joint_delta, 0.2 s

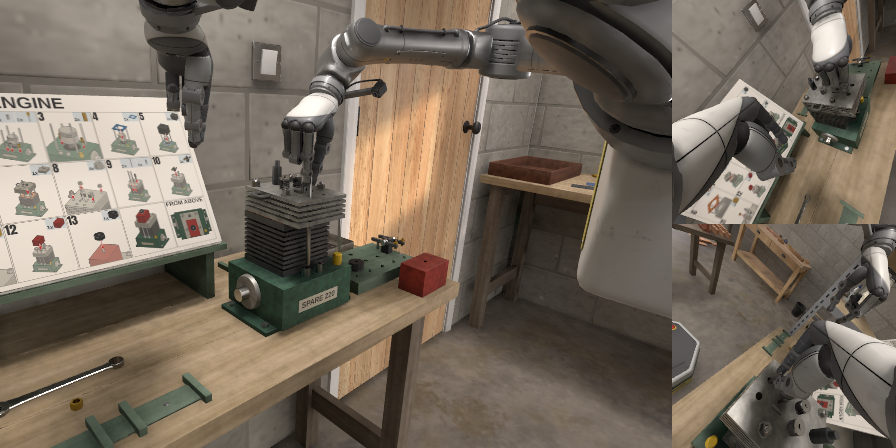R joints 86 49 -75 103 122 -54 -43, 582 -9 274, -2 8 -100, -25 97 8, 0, tips 17 39 134, 18 58 136, 7 48 68, -11 46 60. L joints 116 78 -115 129 77 -35 47, 595 194 352, 0 0 -100, -81 58 0, 14, tips 15 -31 134, 16 -74 136, 7 -47 80, -11 -43 71. Torso joints 691. Base. Camera 42 512 422, 64 -71 -29, -73 -68 6

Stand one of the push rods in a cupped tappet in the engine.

R499498499499498501500500t500511497i502487495m500500500r500500500 L500500500500500500500501t500500500i500500500m500500500r500500500 B500500500
